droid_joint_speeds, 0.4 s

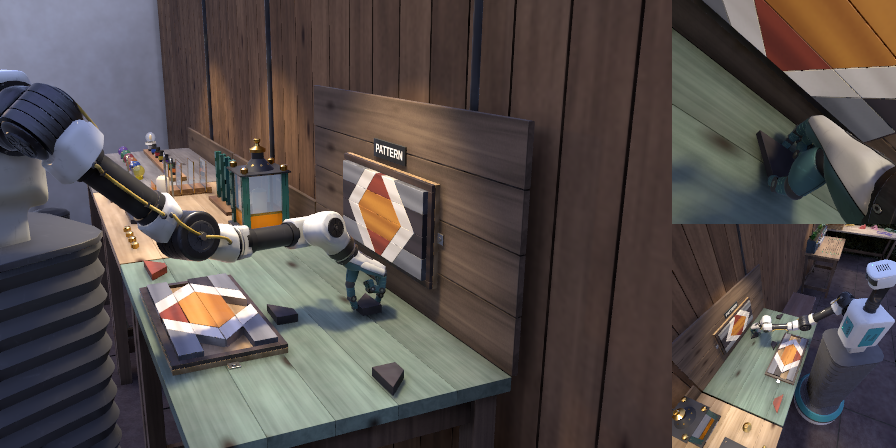R joints 39 12 46 -7 -49 26, 630 -396 26, 2 -1 -100, 88 -47 3, 29, tips 15 15 125, 15 74 125, 7 44 71, -10 41 64, -22 39 57. Torso joints 460. Base. Camera -572 -1229 622, 76 59 -27, 61 -80 -1

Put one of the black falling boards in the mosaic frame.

[-0.10, 0.03, 0.43, 0.07, -0.33, -0.05, 0.86, 0.000, 0.009, -0.003, 0.001, -0.008, -0.003, 0.000, 0.000, -0.011, 0.000, 0.000, -0.010, 0.002, 0.003, -0.006, 0.000, 0.000, 0.000, 0.000]
